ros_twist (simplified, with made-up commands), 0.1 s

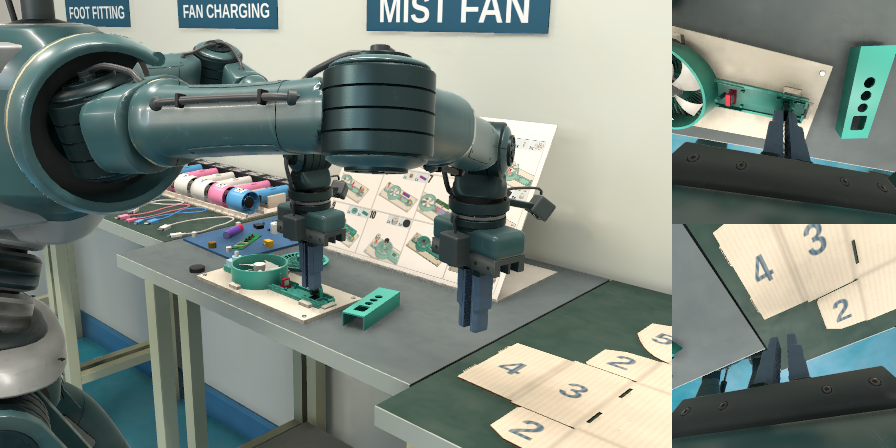R 439 -339 98, 0 0 -100, 3 -100 0, 10. L 397 6 46, 0 0 -100, 26 -97 0, 4. Base. Camera -109 -980 452, 47 84 -27, 87 -49 0

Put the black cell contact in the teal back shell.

right_twist: {linear: {x: 0.000, y: 0.000, z: 0.000}, angular: {x: 0.00, y: 0.00, z: 0.00}}
right_gripper: {position: 0.010}
left_twist: {linear: {x: 0.000, y: -0.004, z: -0.023}, angular: {x: 0.00, y: 0.00, z: 0.00}}
left_gripper: {position: 0.000}
cmd_vel: {linear: {x: 0.000, y: 0.000}, angular: {z: 0.00}}
